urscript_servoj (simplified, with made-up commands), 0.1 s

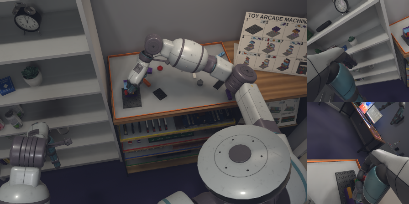R joints 117 27 -66 84 109 -80 -63, 785 38 83, 14 13 -98, -42 91 6, 0, tips 24 44 133, 27 73 136, 8 56 81. L joints 52 92 22 120 92 -90 31, 561 472 275, 0 0 -100, -100 0 0, 119, tips 21 14 152, 30 -130 154, 6 -130 154. Torso joints 267. Camera 28 340 1183, 49 -26 -83, -47 -88 0
right: servoj([2.0440, 0.4721, -1.1464, 1.4587, 1.9066, -1.3980, -1.0914])
right: rq_move(255)
right: set_thumb([0.024, 0.044, 0.133])
right: set_index([0.027, 0.073, 0.136])
right: set_middle([0.008, 0.056, 0.081])
left: servoj([0.9083, 1.5976, 0.3874, 2.0983, 1.5974, -1.5641, 0.5385])
left: rq_move(0)
left: set_thumb([0.021, 0.014, 0.152])
left: set_index([0.030, -0.130, 0.154])
left: set_middle([0.006, -0.130, 0.154])
set_torso([0.267])

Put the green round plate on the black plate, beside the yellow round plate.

right: servoj([2.0385, 0.4769, -1.1437, 1.4675, 1.9076, -1.3915, -1.0802])
right: set_thumb([0.025, 0.047, 0.132])
right: set_index([0.028, 0.070, 0.134])
right: set_middle([0.009, 0.056, 0.081])
left: servoj([0.9075, 1.5991, 0.3868, 2.0983, 1.5974, -1.5635, 0.5384])
